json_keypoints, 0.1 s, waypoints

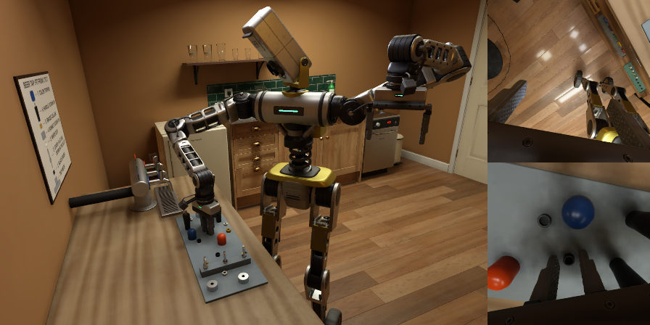R 388 -210 24, 0 0 -100, -27 -96 0, 27. L 330 374 423, 0 0 -100, 0 -100 0, 110. Base. Camera 1164 416 641, -81 -48 -34, -49 87 -5
{"right": {"points": [387.5, -209.8, 143.8, 394.0, -187.5, 23.8, 381.1, -232.7, 23.9]}, "left": {"points": [330.2, 373.8, 542.9, 330.2, 308.8, 422.9, 330.1, 438.8, 422.9]}, "base": [0.0, 0.0, 0.000]}

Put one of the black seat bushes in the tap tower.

{"right": {"points": [387.9, -209.7, 145.2, 394.0, -187.5, 25.2, 380.8, -232.6, 25.3]}, "left": {"points": [330.3, 374.7, 542.5, 330.4, 309.6, 422.6, 330.3, 439.6, 422.5]}, "base": [-0.6, 0.0, 0.000]}
